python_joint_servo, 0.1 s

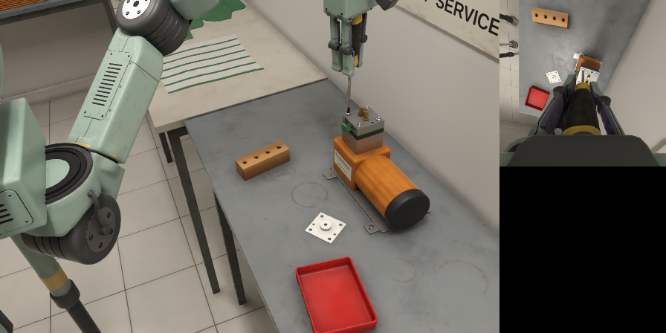R joints -51 122 80 69 -118 -110 -134, 756 91 274, 0 0 -100, 95 30 0, 24. Torso joints 617. Base. Camera 375 -552 665, 19 74 -64, 93 -34 -11
arm.servo_j([-0.883, 2.132, 1.389, 1.201, -2.063, -1.912, -2.335])
arm.gripper.move(0.024)
torso.move(0.617)
base.move(0.000, 0.000, 0.000)

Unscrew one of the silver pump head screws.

arm.servo_j([-0.875, 2.128, 1.383, 1.188, -2.058, -1.929, -2.282])
arm.gripper.move(0.000)
